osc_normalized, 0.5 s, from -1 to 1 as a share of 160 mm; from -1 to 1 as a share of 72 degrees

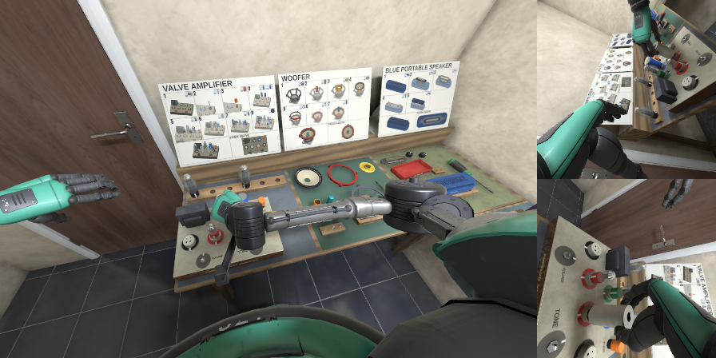R 372 -2 156, 38 -32 -86, 65 76 0, 32, tips 16 25 124, 24 72 125, 6 71 125, -10 43 56, -22 42 51. L 432 333 240, 52 -7 -85, -28 93 -24, 96, tips 15 12 123, 21 -106 124, 4 -106 125, -13 -107 122, -28 -104 102. Base. Head -14 46. Camera 89 -20 602, 66 -17 -73, -25 -97 1

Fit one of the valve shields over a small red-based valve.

[0.001, 0.001, -0.093, 0.000, 0.000, 0.000, 0.65, 0.000, 0.000, 0.000, 0.000, 0.000, 0.000, 0.000, 0.000, 0.000, 0.000, 0.000, 0.000, 0.000, 0.000, 0.000, 0.000, 0.000, 0.000, 0.000, 0.000, 0.000, -1.00, 0.000, 0.000, 0.000, 0.000, 0.000, 0.000, 0.000, 0.000, 0.000, 0.000, 0.000, 0.000, 0.000, 0.000, 0.000, 0.000, 0.000, 0.000, 0.000, 0.000]
